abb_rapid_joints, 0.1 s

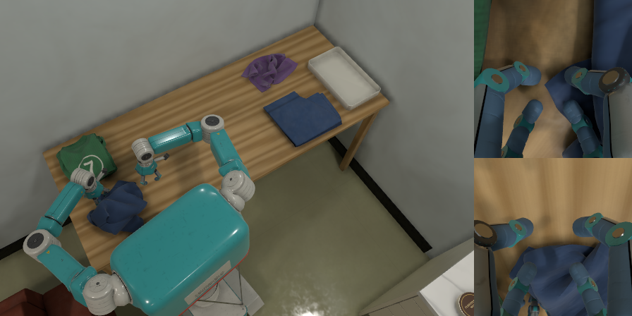R joints 70 38 -60 107 78 -94 -41, 420 -91 870, 2 10 -99, -51 86 7, 50, tips 0 -32 123, 32 0 124, 0 32 123, -31 0 123. L joints 73 34 -72 81 -105 81 -55, 523 123 796, 7 -1 -100, -44 -90 -2, 33, tips 0 23 124, 23 0 123, 0 -23 123, -23 0 123. Torso joints 389. Base. Camera -362 79 2351, 36 -31 -88, -65 -76 0
T_ROB_R: MoveAbsJ [69.7,37.6,-59.7,107.2,77.5,-93.5,-41.2], vmax, fine, tool0;
T_ROB_R: g_MoveTo 50.2;
T_ROB_R: Set_thumb [0.0,-31.6,123.0];
T_ROB_R: Set_index [31.6,0.0,123.5];
T_ROB_R: Set_middle [0.0,31.9,123.4];
T_ROB_R: Set_ring [-31.5,0.0,123.3];
T_ROB_L: MoveAbsJ [73.3,33.8,-72.1,81.0,-105.4,80.8,-54.8], vmax, fine, tool0;
T_ROB_L: g_MoveTo 32.9;
T_ROB_L: Set_thumb [0.0,23.1,123.5];
T_ROB_L: Set_index [23.2,0.0,123.2];
T_ROB_L: Set_middle [0.0,-23.2,123.1];
T_ROB_L: Set_ring [-22.7,0.0,122.6];
Set_torso [388.6];
Set_base [0.0,0.0,0.0];

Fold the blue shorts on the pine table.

T_ROB_R: MoveAbsJ [69.7,37.5,-59.7,107.1,77.6,-93.5,-41.3], vmax, fine, tool0;
T_ROB_R: g_MoveTo 49.9;
T_ROB_R: Set_thumb [0.0,-31.3,123.7];
T_ROB_R: Set_index [31.8,0.0,123.5];
T_ROB_R: Set_middle [0.0,32.0,123.4];
T_ROB_R: Set_ring [-31.1,0.0,123.3];
T_ROB_L: MoveAbsJ [73.1,33.6,-72.3,80.7,-105.5,80.6,-55.2], vmax, fine, tool0;
T_ROB_L: g_MoveTo 32.8;
T_ROB_L: Set_thumb [0.0,23.0,122.5];
T_ROB_L: Set_index [23.5,0.0,123.5];
T_ROB_L: Set_middle [0.0,-22.9,123.3];
T_ROB_L: Set_ring [-23.3,0.0,123.1];
Set_base [-0.1,0.0,0.0];
